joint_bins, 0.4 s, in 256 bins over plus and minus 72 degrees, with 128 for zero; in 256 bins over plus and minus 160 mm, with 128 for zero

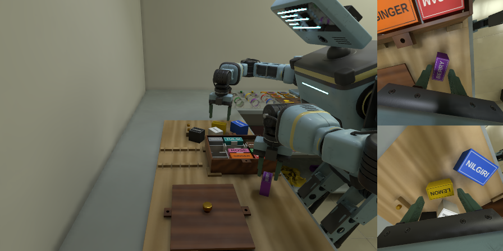R joints 111 59 -90 115 88 -89 -10, 446 -285 98, 0 0 -100, -91 41 0, 82. L joints 109 51 -93 131 84 -87 -36, 366 194 76, 0 0 -100, -89 45 0, 41. Torso joints 435. Base. Camera 663 809 511, -5 -92 -39, -100 5 2

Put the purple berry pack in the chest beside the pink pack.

128 128 128 128 128 128 128 189 125 128 127 127 125 130 128 81 128 128 128 128
